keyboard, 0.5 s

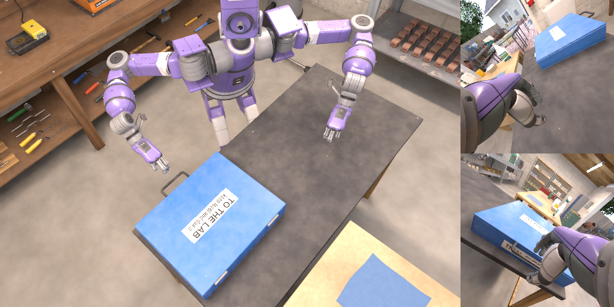R -340 1151 712, 13 99 -12, 72 -17 -67, 47, tips 15 16 124, 24 78 125, 7 78 125, -10 40 66. L 339 1135 829, 0 100 0, 47 0 88, 26, tips 15 -26 125, 24 -68 125, 6 -67 126, -10 -40 66. Base. Camera 1300, -5 83 55, 100 6 0

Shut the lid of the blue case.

esc
